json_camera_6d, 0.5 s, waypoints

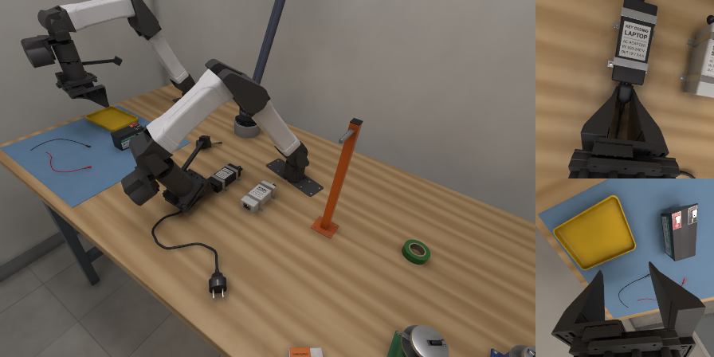R -561 -264 988, -3 75 66, 73 46 -50, 75. L -173 26 837, 21 45 87, 81 41 -41, 22. Camera 1388, 8 -77 -64
{"right": {"position": [-0.561, -0.264, 0.988], "rotation": [0.682, -0.468, 0.563, 0.731, 0.463, -0.501], "gripper": 0.075}, "left": {"position": [-0.173, 0.026, 0.837], "rotation": [0.541, -0.793, 0.279, 0.815, 0.413, -0.407], "gripper": 0.022}}

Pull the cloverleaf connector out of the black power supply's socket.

{"right": {"position": [-0.561, -0.264, 0.988], "rotation": [0.682, -0.468, 0.563, 0.731, 0.463, -0.501], "gripper": 0.075}, "left": {"position": [-0.194, 0.048, 0.814], "rotation": [0.565, -0.724, 0.396, 0.821, 0.443, -0.361], "gripper": 0.012}}
